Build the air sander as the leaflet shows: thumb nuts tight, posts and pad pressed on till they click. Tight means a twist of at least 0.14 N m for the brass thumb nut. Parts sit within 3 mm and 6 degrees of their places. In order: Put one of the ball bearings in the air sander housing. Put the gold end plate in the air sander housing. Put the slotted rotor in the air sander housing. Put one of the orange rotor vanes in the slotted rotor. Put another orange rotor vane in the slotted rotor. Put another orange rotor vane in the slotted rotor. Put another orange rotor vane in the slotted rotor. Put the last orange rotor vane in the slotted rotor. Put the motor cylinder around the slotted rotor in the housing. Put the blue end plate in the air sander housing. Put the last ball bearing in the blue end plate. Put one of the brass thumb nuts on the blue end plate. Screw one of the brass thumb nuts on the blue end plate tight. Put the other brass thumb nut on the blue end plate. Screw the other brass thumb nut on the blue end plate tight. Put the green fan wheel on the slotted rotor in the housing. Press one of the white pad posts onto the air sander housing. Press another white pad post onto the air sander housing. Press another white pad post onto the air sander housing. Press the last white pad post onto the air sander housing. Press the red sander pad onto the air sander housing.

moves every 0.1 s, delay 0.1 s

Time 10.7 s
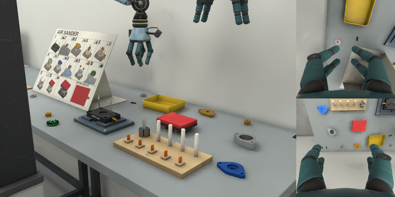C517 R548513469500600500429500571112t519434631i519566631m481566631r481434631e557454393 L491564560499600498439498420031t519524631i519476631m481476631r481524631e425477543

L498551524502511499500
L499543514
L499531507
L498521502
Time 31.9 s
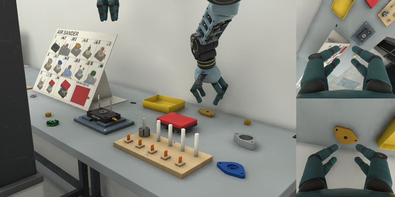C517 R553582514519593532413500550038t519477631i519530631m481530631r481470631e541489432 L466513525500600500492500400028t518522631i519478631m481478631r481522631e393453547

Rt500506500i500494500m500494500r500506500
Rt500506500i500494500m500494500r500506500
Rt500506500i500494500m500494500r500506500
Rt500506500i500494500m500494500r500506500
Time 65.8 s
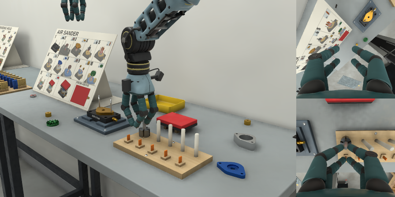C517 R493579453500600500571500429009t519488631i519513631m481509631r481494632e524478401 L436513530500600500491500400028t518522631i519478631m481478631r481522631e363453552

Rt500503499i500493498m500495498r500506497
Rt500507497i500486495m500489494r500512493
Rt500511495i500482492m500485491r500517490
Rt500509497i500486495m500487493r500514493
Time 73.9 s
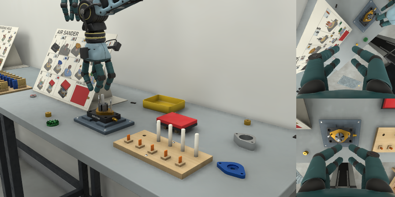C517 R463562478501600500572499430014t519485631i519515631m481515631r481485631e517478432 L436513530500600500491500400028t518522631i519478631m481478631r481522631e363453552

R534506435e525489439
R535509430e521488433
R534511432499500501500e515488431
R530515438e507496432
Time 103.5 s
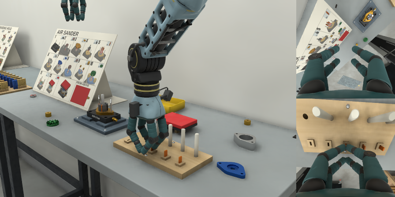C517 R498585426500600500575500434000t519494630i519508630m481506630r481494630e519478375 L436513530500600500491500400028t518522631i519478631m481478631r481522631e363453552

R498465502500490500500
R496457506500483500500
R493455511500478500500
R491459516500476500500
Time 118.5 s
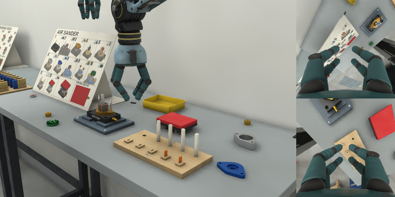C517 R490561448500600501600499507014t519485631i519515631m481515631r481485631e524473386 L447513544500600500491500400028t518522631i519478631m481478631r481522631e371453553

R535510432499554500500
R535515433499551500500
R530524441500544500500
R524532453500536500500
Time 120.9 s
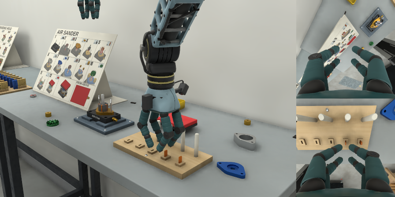C517 R506580419500600500571500430014t519485631i519515631m481515631r481485631e514472364 L447512544500600500491500400028t518522631i519478631m481478631r481522631e370453553

R499508499500501500500e505502509
R500515499
R500519500
R500517500500501500500
hold
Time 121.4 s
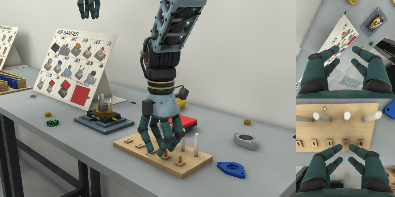C517 R506584419500600500571500429014t519485631i519515631m481515631r481485631e516474368 L447512544500600500491500400028t518522631i519478631m481478631r481522631e370453553

R499505499
hold
Rt500505500i500494500m500494500r500506500
hold
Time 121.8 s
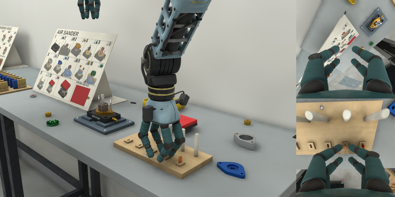C517 R506586419500600500570500429014t519485631i519515631m481515631r481485631e517474369 L447512544500600500491500400028t518522631i519478631m481478631r481522631e370453553

Rt500505500i500494500m500494500r500506500
Rt500505500i500494500m500494500r500506500
Rt500505500i500494500m500494500r500506500
Rt500505500
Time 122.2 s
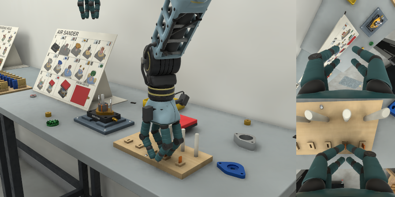C517 R506586419500600500570500429001t519491631i519508632m481507631r481492632e517474369 L447512544500600500491500400028t518522631i519478631m481478631r481522631e370453553

Rt500503498i500494497m500495497r500506497
Rt500506496i500487493m500489494r500511494
Rt500510494i500482489m500484490r500516490
Ri500484491r500515491
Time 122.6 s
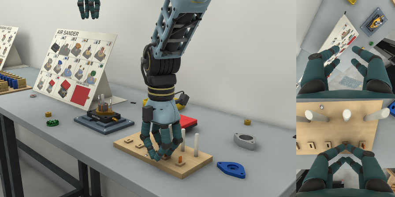C517 R506586419500600500570500429000t519492631i519507631m481506631r481494631e517474369 L447512544500600500491500400028t518522631i519478631m481478631r481522631e370453553

Rm500484492r500516492
hold
Ri500484492
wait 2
R499492500
R499483500500501500500
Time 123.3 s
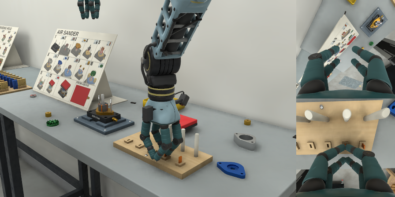C517 R506586419500600500570500429000t519493630i519506631m481505631r481494631e517474368 L447512544500600500491500400028t518522631i519478631m481478631r481522631e370453553

R498469501500505499500
R496458504500511500500
R491451511500517500500
R487449518500521500500
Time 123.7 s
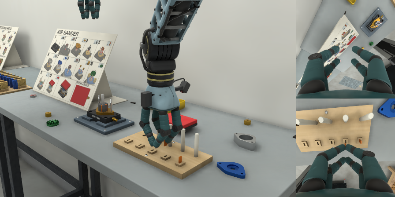C517 R506574420500600500563500422000t519493630i519506631m481505631r481494631e514470362 L447512544500600500491500400028t518522631i519478631m481478631r481522631e370453553

R482455527500524500500
R480464533500525500500 L499500500
R477475537500526500500
R476483538500526500500
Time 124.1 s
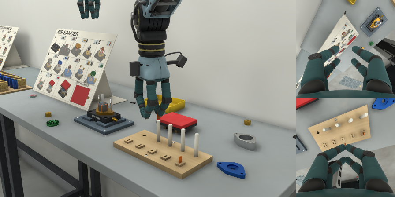C517 R500562429501600500540500408000t519493630i519506631m481505631r481494631e515469365 L447512544500600500491500400028t518522631i519478631m481478631r481522631e371453553

R476489538500525500500
R475493537500525500500e519512546
R476495537500525500500e516513548
R476497536500525500500e514512546
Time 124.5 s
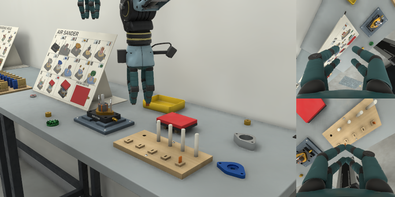C517 R492559442501600500512500401000t519493630i519506631m481505631r481494631e521473379 L447512544500600500491500400028t518522631i519478631m481478631r481522631e370453553

R477497535501525500500e509513545
R477497535501525500500
R478497535501525500500
R477497535501525500500
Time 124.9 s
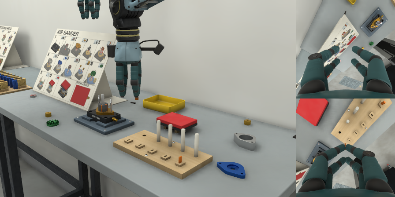C517 R485558454501600500484500401000t519493630i519506631m481505631r481494631e524478393 L447512544500600500491500400028t518522631i519478631m481478631r481522631e370453553

R477498535501525501500
R477498535501525500500
R477497536501525500500
R476497536501525500500
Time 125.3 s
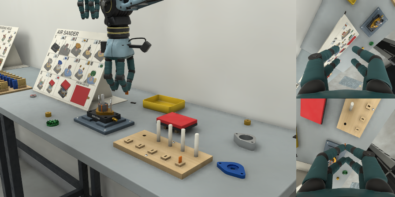C517 R478557465501600500457500410000t519493630i519506631m481505631r481494631e522483407 L447512544500600500491500400028t518522631i519478631m481478631r481522631e370453553

R476497537501525500500
R475497539501525500500e485512543
R474498541501525500500e482512544
R472500543501525500500e478513544
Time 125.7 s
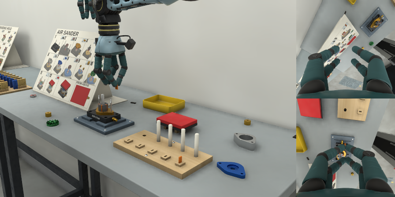C517 R470557478501600500433500426000t519493630i519506631m481505631r481494631e518488421 L447512544500600500491500400028t518522631i519478631m481478631r481522631e370453553

R472505544501524500500e474514543
R472512543501523500500
R477519535501520500500
R483524525501515500500
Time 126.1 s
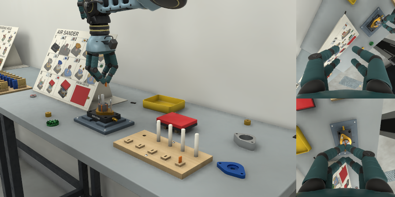C517 R461560493501600499416500446000t519493630i519506631m481505631r481494631e509492435 L446513544500600500491500400028t518522631i519478631m481478631r481522631e370453553

R490523514501510500500
R496519506501506500500
hold
hold
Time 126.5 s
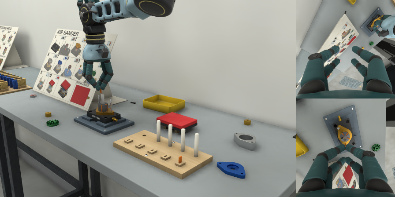C517 R459566497501600499411500454000t519493630i519506631m481505631r481494631e504496438 L446513544500600500491500400028t518522631i519478631m481478631r481522631e370453553

R500502498
R500501498501500500500
hold
hold
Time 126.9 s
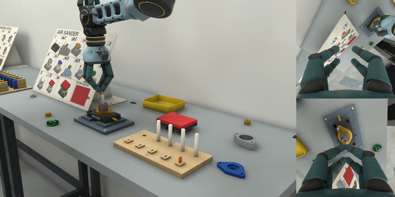C517 R459567497501600500411501454000t519493630i519506631m481505631r481494631e504496437 L446513544500600500491500400028t518522631i519478631m481478631r481522631e370453553

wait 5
R500499498
hold
hold
hold
R501500498500500501500
R501501498500501502500
R501501499499501502500
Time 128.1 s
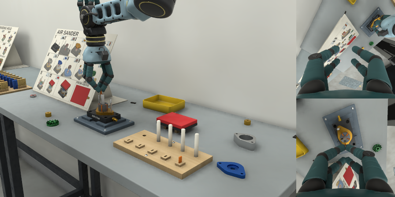C517 R459567496500600500411500454000t519493630i519506631m481505631r481494631e505496437 L446513544500600500491500400028t518522631i519478631m481478631r481522631e370453553

R501502499
R500503499
R500504498
R500506498
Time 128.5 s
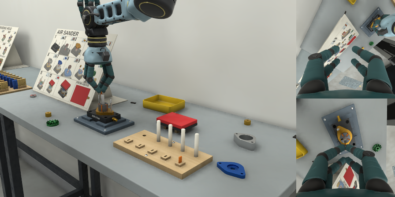C517 R459568496499600499411498455000t519493630i519506631m481505631r481494631e504497437 L447513544500600500491500400028t518522631i519478631m481478631r481522631e370453553

R500506498
R500507499
R500507499
R500507499
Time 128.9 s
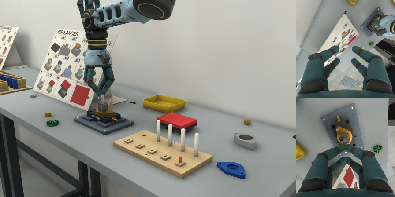C517 R459570496499600499411498455000t519493630i519506631m481505631r481494631e504498437 L446513544500600500491500400028t518522631i519478631m481478631r481522631e370453553

R500507498
R500507498
R500508498
R500507498
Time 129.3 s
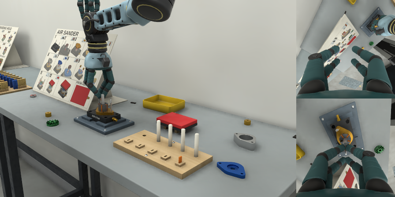C517 R459573496499600499411498455000t519493630i519506631m481505631r481494631e503499437 L446513544500600500491500400028t518522631i519478631m481478631r481522631e370453553

R500507498
R500506499
R500504498
R500502498
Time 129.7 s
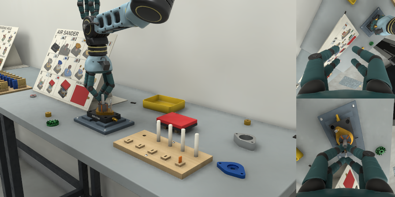C517 R459575496499600499411498455000t519493630i519506631m481505631r481494631e502499437 L446513544500600500491500400028t518522631i519478631m481478631r481522631e370453553

hold
hold
Rt500508497i500487494m500487494r500512494
Rt500503499i500495498m500495498r500505498
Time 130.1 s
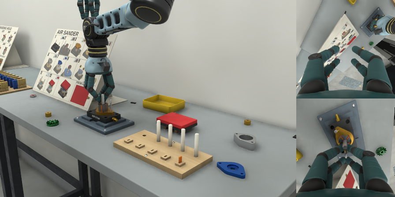C517 R459575496499600499411498455000t519493630i519506631m481505631r481494631e502499436 L446513544500600500491500400028t518522631i519478631m481478631r481522631e370453553

Rt500499500i500501500m500501500r500499500
Rt500497500i500503500m500503500r500497500
Rt500496500i500504500m500504500r500496500
hold
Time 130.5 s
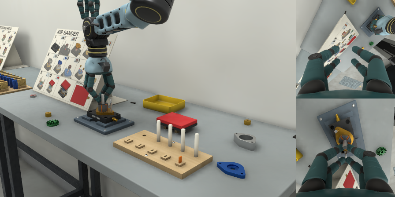C517 R459575496499600499411498455004t519490631i519509631m481508631r481492631e502499436 L446513544500600500491500400028t518522631i519478631m481478631r481522631e370453553

Rt500499500i500503500m500504500r500496500
hold
Rt500499500
Rt500499500
hold
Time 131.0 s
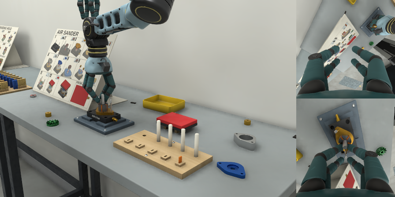C517 R459575496499600499411498455009t519487631i519512631m481512631r481488631e502499436 L446513544500600500491500400028t518522631i519478631m481478631r481522631e370453553

hold
R500493499
R500485499t500497500i500503500m500503500r500497500
R501473498500499500500
R502465496500497500500
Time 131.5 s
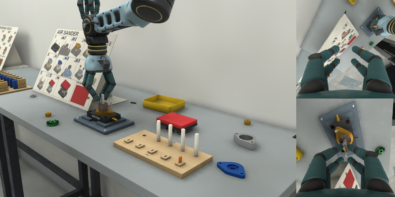C517 R459572496499600499411499455012t519485631i519514631m481514631r481486631e503498436 L446513544500600500491500400028t518522631i519478631m481478631r481522631e370453553

R506463488500493500500
R512465480500489500500
R521473465500482500500
R530480452500476500500
